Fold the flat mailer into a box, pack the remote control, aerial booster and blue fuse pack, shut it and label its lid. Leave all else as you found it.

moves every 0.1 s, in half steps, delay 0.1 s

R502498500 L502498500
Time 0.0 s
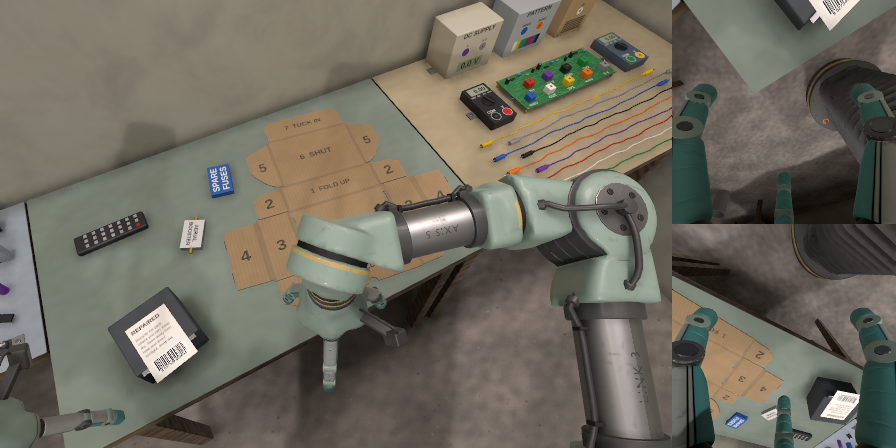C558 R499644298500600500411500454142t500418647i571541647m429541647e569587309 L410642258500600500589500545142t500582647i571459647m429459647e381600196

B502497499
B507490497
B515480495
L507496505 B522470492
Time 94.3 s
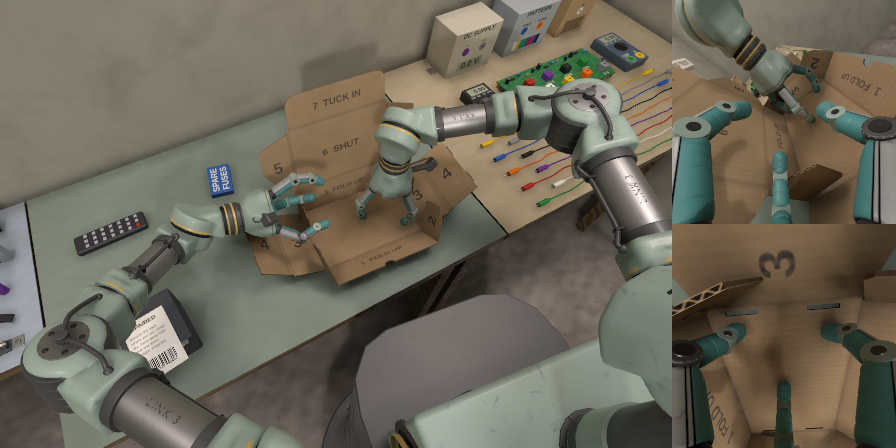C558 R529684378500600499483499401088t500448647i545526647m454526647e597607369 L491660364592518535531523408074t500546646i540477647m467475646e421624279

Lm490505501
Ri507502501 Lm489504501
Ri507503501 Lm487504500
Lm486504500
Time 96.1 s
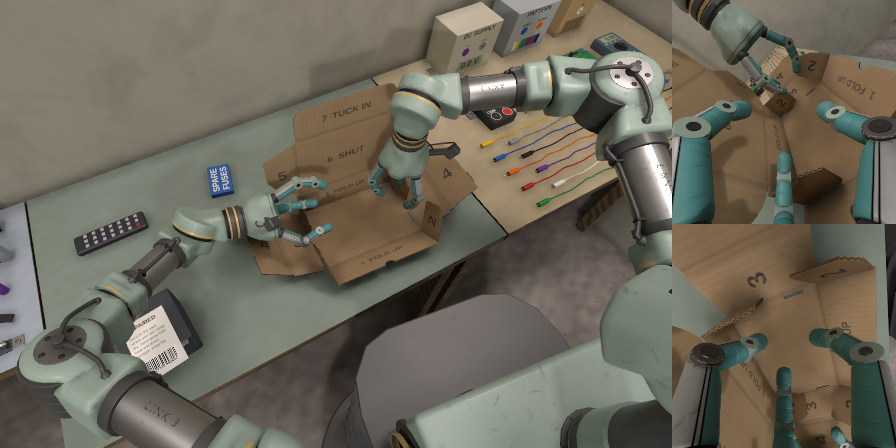C558 R532663375498600502455500411045t500472647i532518647m476514647e603595368 L492660363592518535531524408075t500546646i540477647m462478647e421624279

R552484468507546515500t500509497i491495496m511494496 Lm479500498
R554484466507548515500t500502500i497498500m502499500
R555484463508550517500t500505499i493496498m506497498 Lm479500498
R555484463508550517500t500510496i485491494m512493494
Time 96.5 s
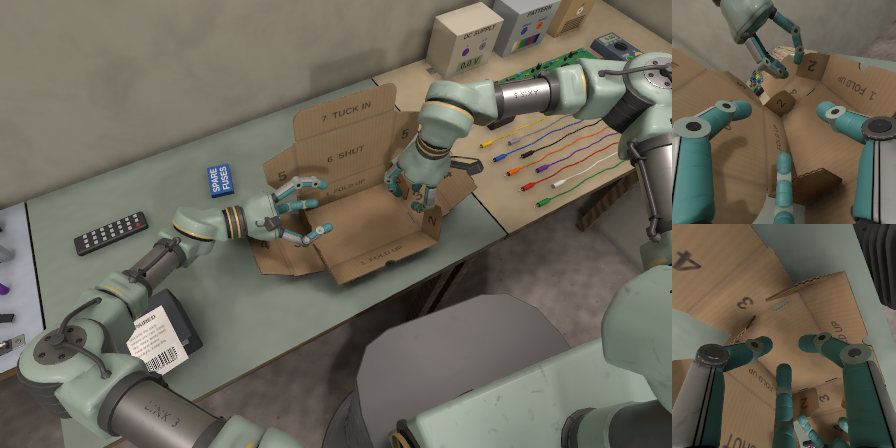C558 R541661370491599508432500426030t500478646i522513646m481511645e617595367 L492660363592518535531524408076t500546646i540477647m461478647e421624279

R553484464507550515500t500500499i499499500m501500500 Lm479499498
R550484466507546515500t500495501i504502502m495503502
R543486472507540513500t500492503m491505504 Lm478499498
R534490478504532509500
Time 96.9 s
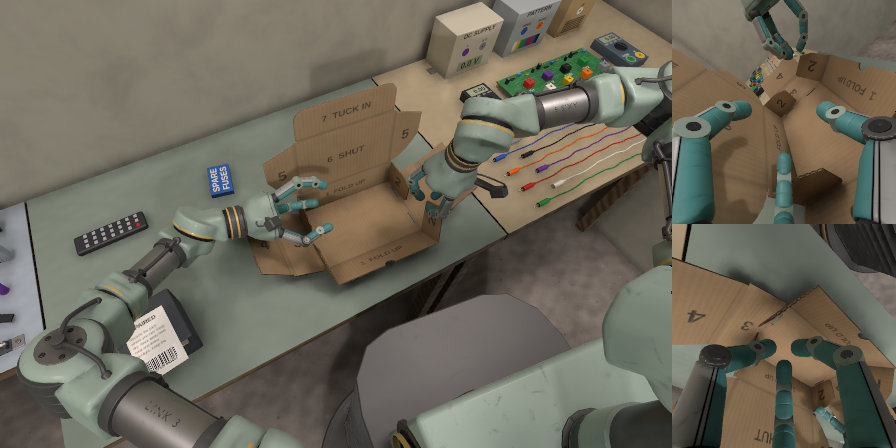C558 R548658365485598516416496446026t500478645i519511645m483510645e627596366 L492659363592518535531524408076t500546646i540477647m461478647e421624279

R523492485503522505500i501501501
hold
hold
hold
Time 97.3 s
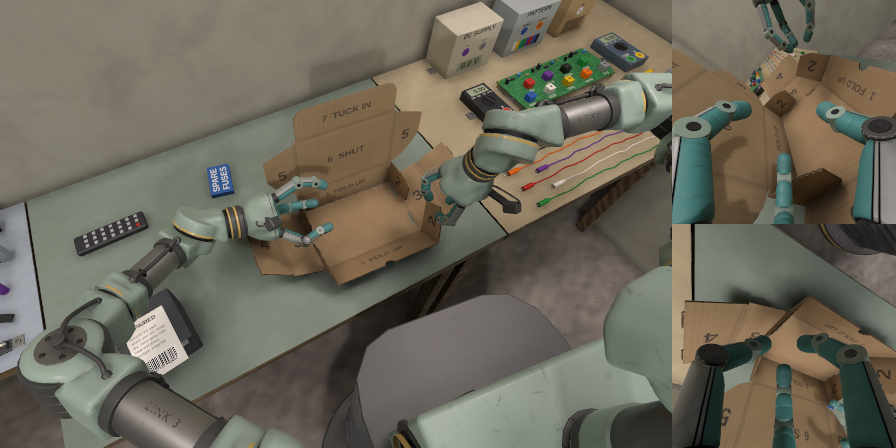C558 R552657363484597519410494456032t500476646i521512647m480512646e630596365 L492659363592518535531524408076t500546646i540477647m460477647e421624279

Lm478499498
hold
R500502500t500503501i496498500m503499501
R502510502t500504501i495497500m503498501
R505520503t500505500m504498500
R507532505t500502499i499499499m502499499
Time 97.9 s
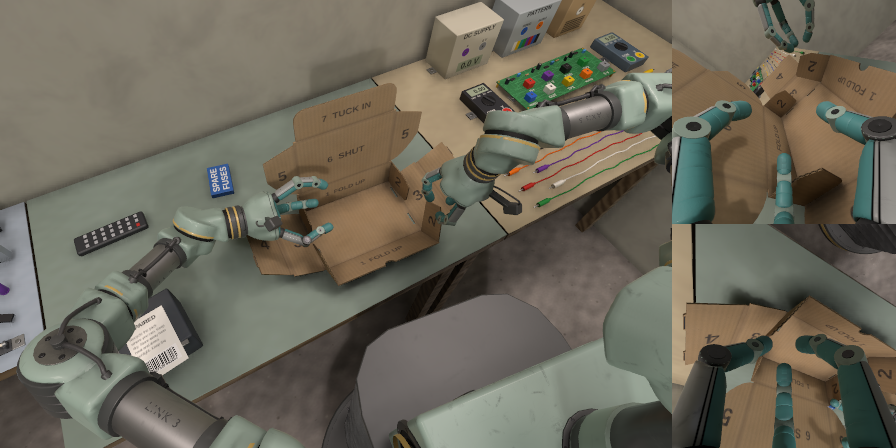C558 R552658363484597519410494457026t500479647i518510647m481511647e630597365 L492659363592518535531524408077t500546646i540477647m460477647e421624279

R509540504t500508497i491495496m509495496
R510544506t500504500i497498500m503498500 Lm479499497
R508546507t500503501i497498501m503498501
R504542507t500502502i499499502m501499502
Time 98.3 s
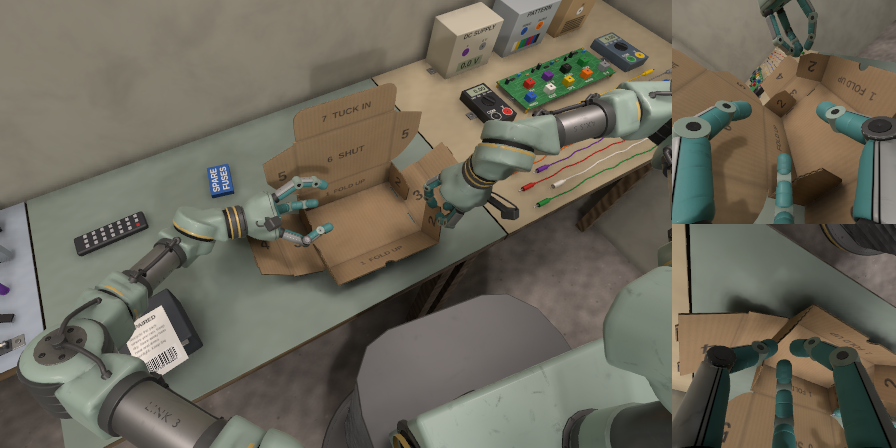C558 R553663364484597519410494457013t500485645i512507645m487508645e631600365 L492659363592518535531524408077t500546646i540477647m460477647e421624279

R499538506t500504501i497498501m503498501
R497524505t500503500i496497500m504497500 Lm479498498
Rt500500499i495497500m505497500
Ri496496500m505497500
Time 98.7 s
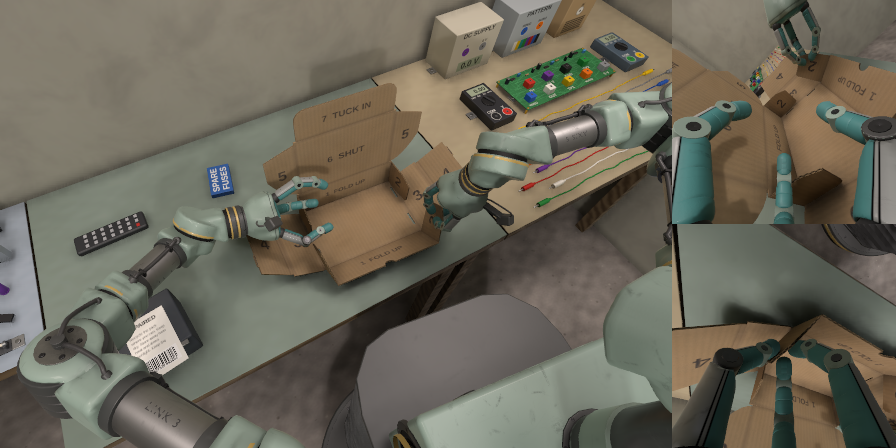C558 R554670365484597519410494457009t500486648i509507647m489506647e631605366 L492659363592518535531524408077t500546646i540477647m460477647e421624279

Ri496496500m505497500
R500500500t500503499i497496498m504498498
Rt500515493i484489488m516491488
Rt500525485i473482475m527485476
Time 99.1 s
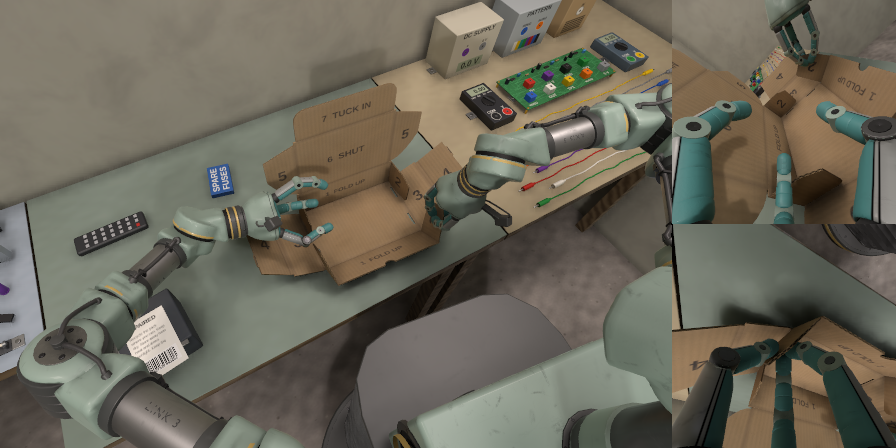C558 R554670365484597519410494457005t500485647i507506648m493503647e631605366 L492659363592518535531523408077t500546646i540477647m460477647e421624279

Rt500528481i468479468m531483470
R500498500
R493498508496500499500t500527482e492492502
R484496518491500496500
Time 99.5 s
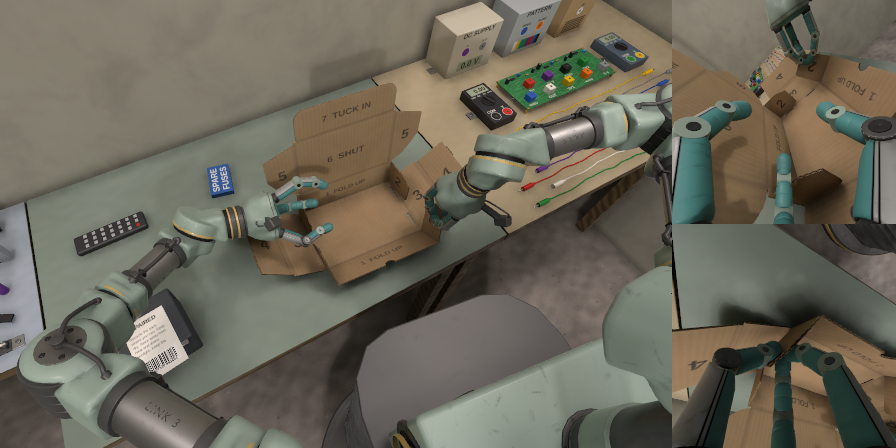C558 R553670365484597519410494457000t500489646i504505645m495502645e631605366 L492659363592518535531523408077t500546646i540477647m460477647e421624279

R472496529486500493500
R463498535481500490500 Lm479498498
R460504540475500487500
R461510544470500486500
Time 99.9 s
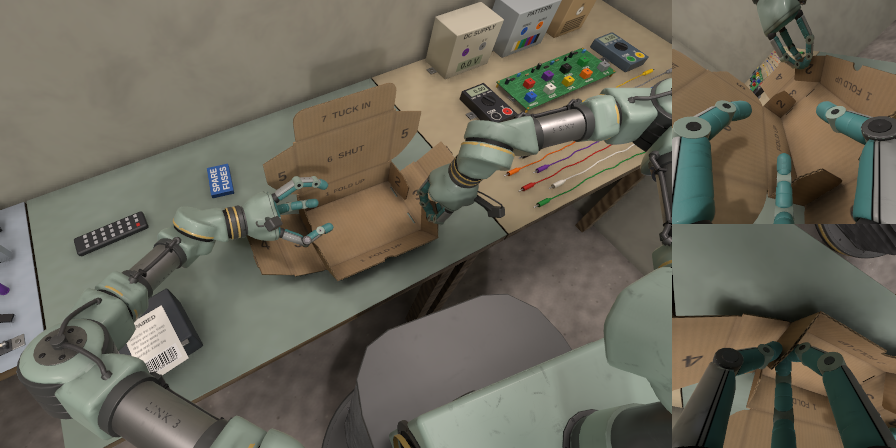C558 R549670368487599511410493457000t500490645i504504645m495502645e625604367 L492659363592518535531524408077t500546646i540477647m460477647e421624279

R465518545468502485500t500525483
R469526546468502485500 L498516500498500498500
R475528543470500486500 L500520498505500503500
R482528537475500489500 L499522496514498507500
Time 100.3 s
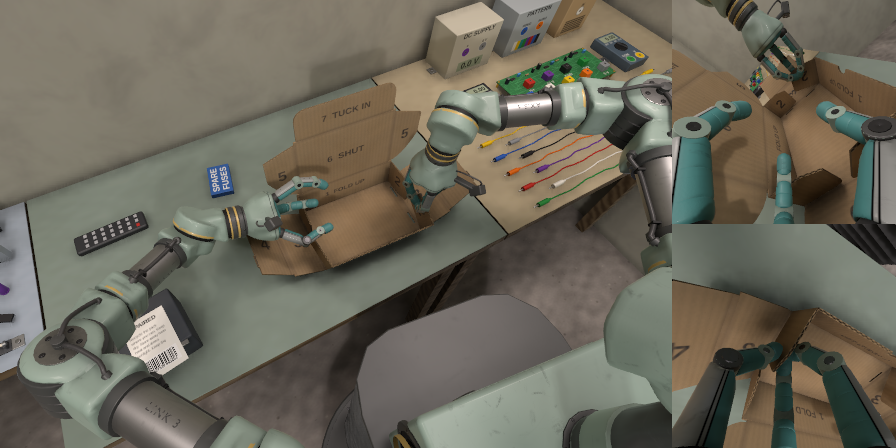C558 R544672375496600494409494459000t500490645i505504645m495502645e615605369 L493659363592518535531524408077t500546646i540477647m460477647e421624279

R487522525484500493500 L501524496525498511500
L501526494529498512500
L501526494532500513500
L503524493527500512500m480499498
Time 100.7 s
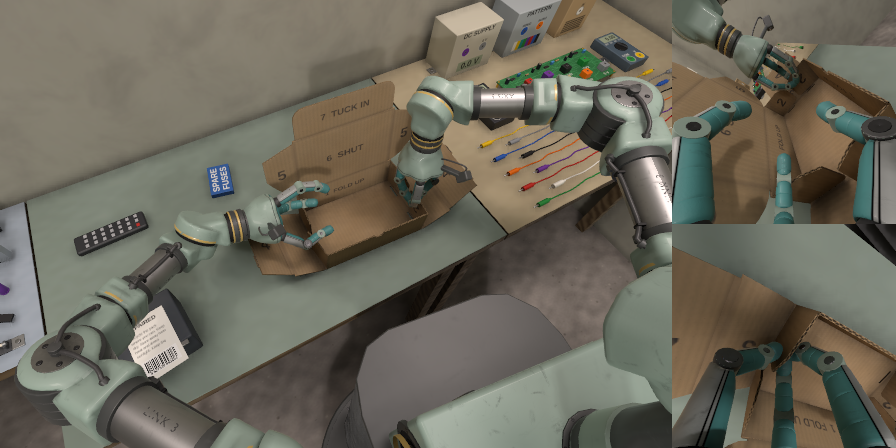C558 R542675378500599484409493459000t500490645i505504645m495502645e610606370 L493661362590519539529539413077t500546646i540477647m459476647e420626276

L501522496518500508500
Lm482500498
L498516500502500500500m483501498
Lm484503498
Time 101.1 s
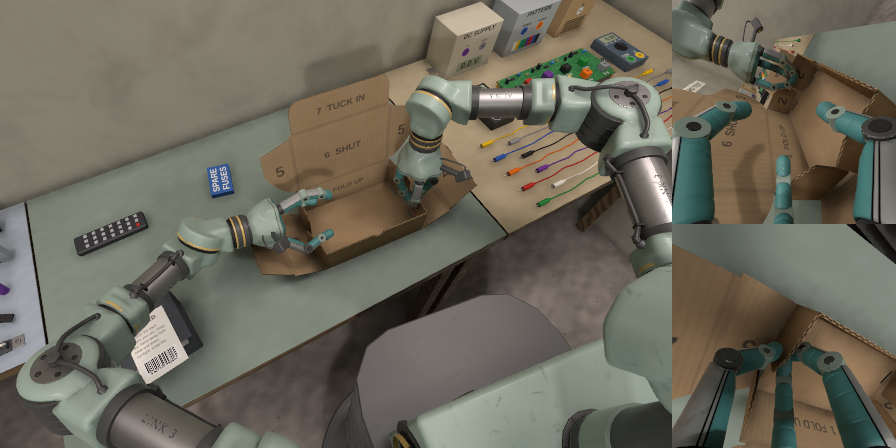C558 R542675378500599484409493459000t500490645i505504645m495502645e610606370 L493662361589519541527551418080t500546646i540477647m457474647e420627274

Lm485504498
Lm486504498
Rt500520487i474484477m525485478 Lm486505498
Rt500508496i489493493m511494493 Lm486505499
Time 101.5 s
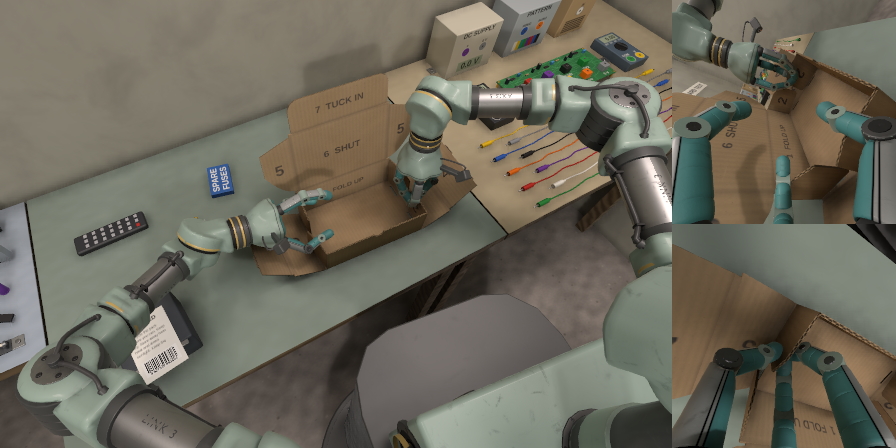C558 R542675378500599484409493459000t500490645i505504645m495502645e610606370 L493662362589519541526552419079t500546646i540477647m457474647e420628274

Rt500499500i501500500m499500500 Lm486505499
Rt500498500i501501500m498501500 Lm487506499
Rt500497500i502501499m497501500
Rt500497500i502501499m497501500 Lm487507499
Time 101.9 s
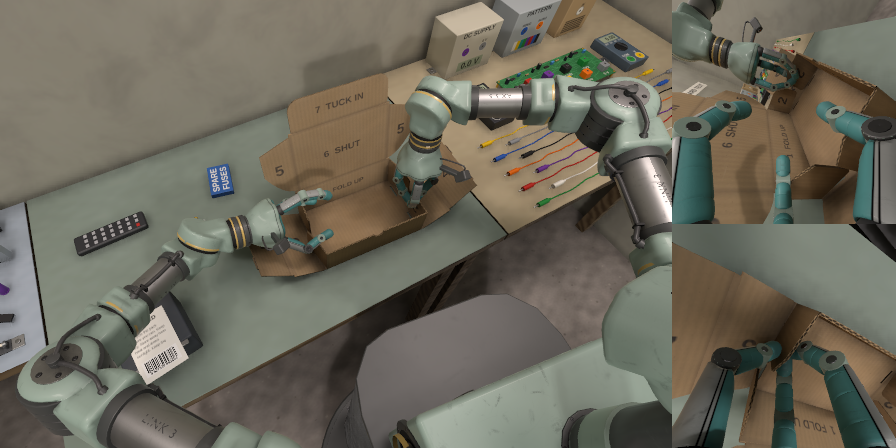C558 R542675378500599485409493459003t500488645i507505647m494504645e610606370 L493662362589519541526552419079t500546646i540477647m458475647e420628274

Rt500492501i508504500m490506501
Rt500491501i508504501m489506501 Lm488507499
Rt500495501i507503501m492505501 Lt500500501
Rt500500501 Lm488506499
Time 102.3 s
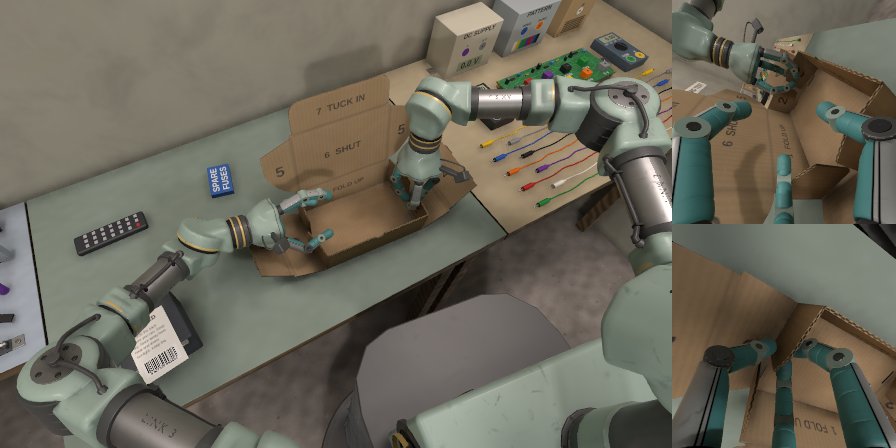C558 R542676378500599485409493459020t500479646i514509646m485509646e610607370 L493662362589519541527551418078t500546646i540477647m458476647e420628274

Rt500502500i502501500 Lm488506499
Lm488506499
R502496500 Lm489506499
R502484500
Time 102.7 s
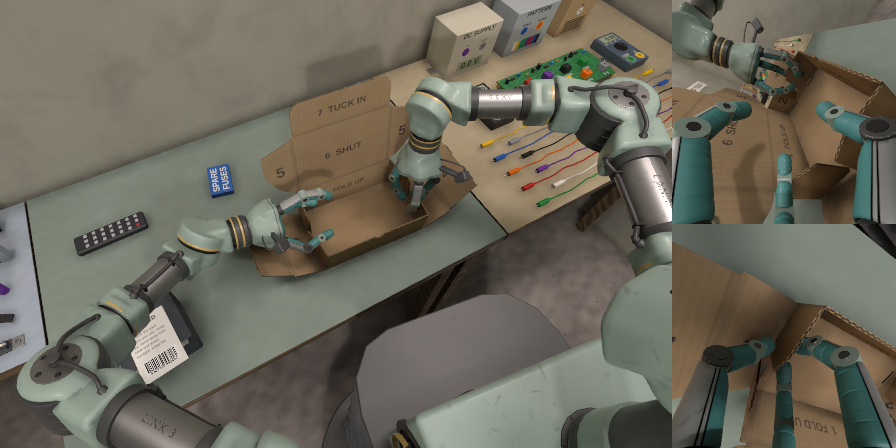C558 R542676378500599485409493459023t500481646i517510646m483510646e610607370 L493662362589519541527551418077t500546647i540477647m459478647e420628274

R502468500 Lm489505499
R502444500 Lt500501499m488504499
R502426500
R507416503501496504500
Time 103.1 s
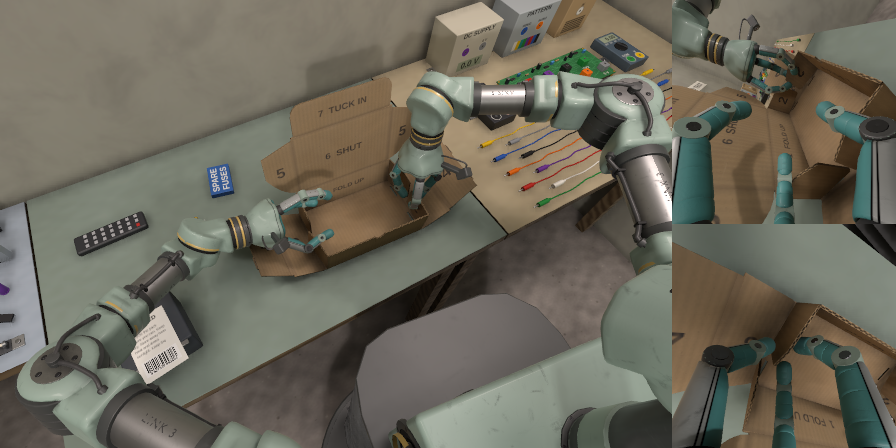C558 R542672379500599485409494459023t500481646i517510646m483510646e610604369 L493662362589519541527551418076t500546647i540477647m460478647e420628274

R514416507500490508500 Lm488503499
R524434515501484512500
R534454523502478518500
R543472529505474521500
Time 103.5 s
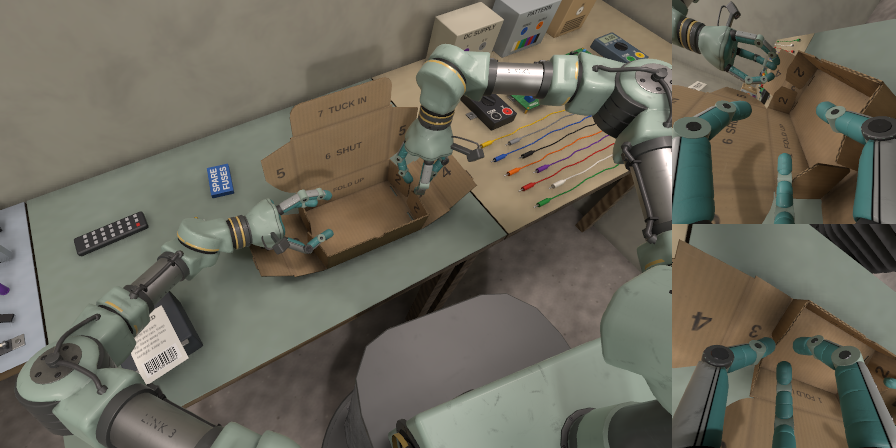C558 R544659380496599485412490455023t500481646i517510646m483510646e615597368 L493662362589519541527551418076t500546646i540477647m460478647e420628274

R553480535506468527500 Lm488502500
R560482540507464529500 Lt500501501
R563484543507462533500
R565484545507460533500
